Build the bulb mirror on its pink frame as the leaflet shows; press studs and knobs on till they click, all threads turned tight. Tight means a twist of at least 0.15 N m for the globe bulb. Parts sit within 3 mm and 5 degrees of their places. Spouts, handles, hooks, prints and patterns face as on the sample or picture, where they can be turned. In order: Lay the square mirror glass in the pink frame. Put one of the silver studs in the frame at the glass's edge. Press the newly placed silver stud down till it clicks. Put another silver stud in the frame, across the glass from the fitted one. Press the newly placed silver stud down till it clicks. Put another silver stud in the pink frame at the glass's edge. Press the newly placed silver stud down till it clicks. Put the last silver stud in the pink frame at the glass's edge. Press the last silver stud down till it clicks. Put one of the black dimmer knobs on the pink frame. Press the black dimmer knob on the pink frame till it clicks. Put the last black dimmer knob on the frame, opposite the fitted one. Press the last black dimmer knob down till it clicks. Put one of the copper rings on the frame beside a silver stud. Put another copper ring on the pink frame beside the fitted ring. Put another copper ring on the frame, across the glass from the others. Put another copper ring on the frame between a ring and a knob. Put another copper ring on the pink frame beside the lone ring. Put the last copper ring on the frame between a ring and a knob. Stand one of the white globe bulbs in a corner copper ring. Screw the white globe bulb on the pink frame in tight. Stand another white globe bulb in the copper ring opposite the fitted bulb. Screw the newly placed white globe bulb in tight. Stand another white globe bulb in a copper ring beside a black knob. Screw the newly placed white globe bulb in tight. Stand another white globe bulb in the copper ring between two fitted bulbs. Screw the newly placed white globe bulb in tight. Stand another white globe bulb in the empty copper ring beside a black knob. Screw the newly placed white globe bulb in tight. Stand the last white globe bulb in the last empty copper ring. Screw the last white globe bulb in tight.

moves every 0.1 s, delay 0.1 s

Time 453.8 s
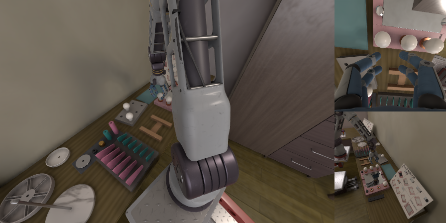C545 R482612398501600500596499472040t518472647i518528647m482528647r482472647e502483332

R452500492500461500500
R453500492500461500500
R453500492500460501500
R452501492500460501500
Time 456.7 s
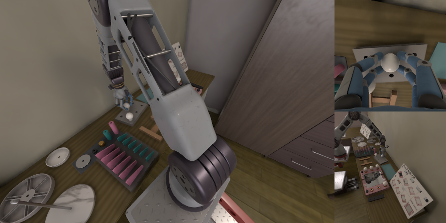C545 R432627389501600501539499592029t518478646i518523646m482523646r482477646e474497336

Rt500514495i500480493m500480493r500520493
Rt500513495
R500498500t500510497i500487496m500486496r500514496
R500490500t500508498i500489497m500488497r500511497
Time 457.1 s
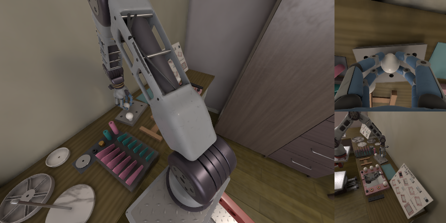C545 R432627389501600501539499592022t518481645i518519646m482519646r482480645e474497335

R502482502500498500500t500507498i500491497m500490497r500510497
R513476512500490500500t500505498i500492497m500491497r500508497
R527476524499480500500t500504499i500495498m500494498r500506498
R539480535499471500500t500502499i500496499m500496499r500504499
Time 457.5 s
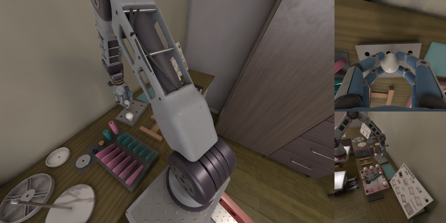C545 R438617394501600501524499597023t519480646i518520646m482520646r482480646e479493335

R546486541500464500500i500497499m500497499r500504499
R549490543500461500500i500496499m500496499
R550493542500461500500t500504499i500495499m500494498r500506499
R551497540500461500500t500506499i500492498m500491498r500508498
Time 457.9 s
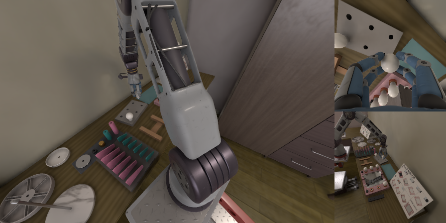C545 R458612412500600500469500595024t519480646i518520646m482520646r482479646e491494342

R552498538500461500500i500491497m500491497r500509497
R552499536501461499500
R552500533501461499500t499504498i500494498m500494498r500506498
R552500530500461500500t499502499i500497499m500496499r500504499
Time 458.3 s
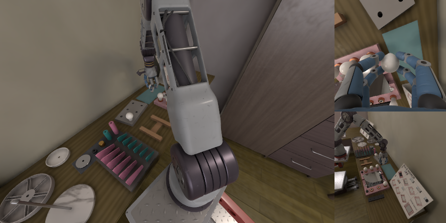C545 R479612426501600500427500568023t519480646i518520646m482520646r482480646e501498350

R553501527500460500500i500498499m500498499r500502499
R554500524500460500500t500502500i500498500
R554500521500461500500t500503499i500495499m500495499r500505499
R555500518501461500500t500505498i500493498m500492498r500507498
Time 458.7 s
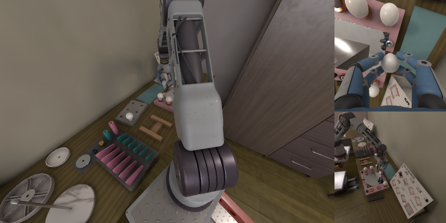C545 R502612438500600499401500515025t518480646i518521646m482521646r482479646e513502357

R555501516501461500500
R556501513500461499500t500504499i500494498m500494498r500506499
R556501511500461499500
R556501509500461500500m501493498
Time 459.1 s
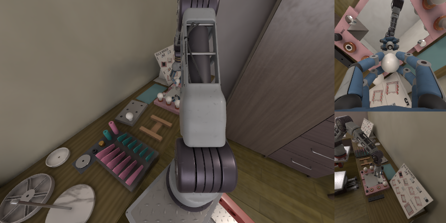C545 R527612444501600499409500458024t519480646i518520646m482520646r482479646e525506360

R556502508500461500500m501494498
R553502507500464500500i501496499m501495499r501505498
R546503505500468500500t500503499i501497499m501496499r501504498
R529508503501479500500t500502499i501498500m501497499r501503499
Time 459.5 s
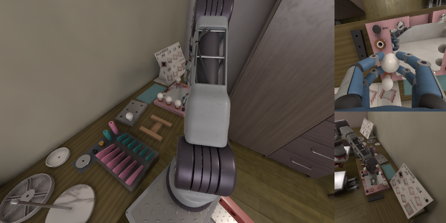C545 R550613447500600499445499417024t519480646i518520646m482520646r482479646e537512363

R513513501501490500500m501497499r501503499
R504510500i501497499m501496499r501504499
Rt499504499i501494498m501494498r501506498
Rt499505499i501492498m501492498r501507498
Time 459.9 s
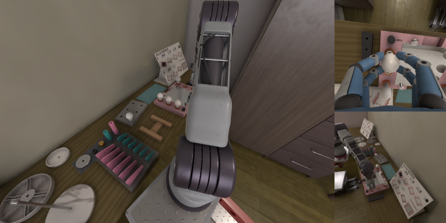C545 R556617448500600499458499409024t519480646i518520646m482520646r482479646e539513364

Rt499506499i501492498r501508498
Ri501493498m501492498r501508498
Rt500505498i501494498m501493498r501506498
Rt500503499i501496499m501495499r501504499
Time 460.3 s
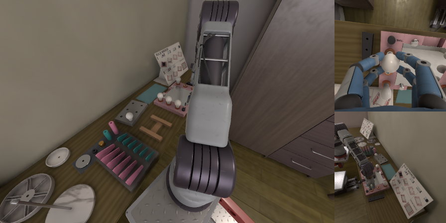C545 R556617448500600499458500409023t518480646i518520646m482520646r482480646e539513364

Rt500502499i501498499m501497499r501503499
Rt500501500i501499500m501498500r501501500
R499504501i501499500m501499500r501501500
R499507502i501498500r501501500
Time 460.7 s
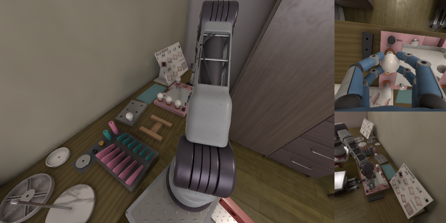C545 R556617448500600499457500410025t518480646i518521646m482521646r482479646e539514364

R499509501i501498499m501498499
R500508500t500501500i501499500r501501500
R500506500i501499500m501499500r501501500
Ri501500500m501499500r501500500
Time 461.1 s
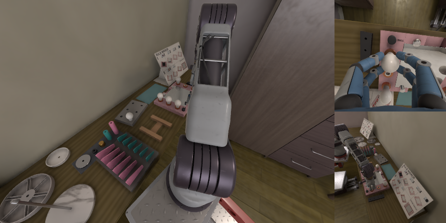C545 R556621448500600499457499409025t519480647i518521646m482521646r482479646e539515365

Ri501500500m501499500r501500500
Rt500500499m501499500r501500500
R500501500500504500500
R500501500500523500500
R500500500500544499500t500502500i501497499m501497499r501502499
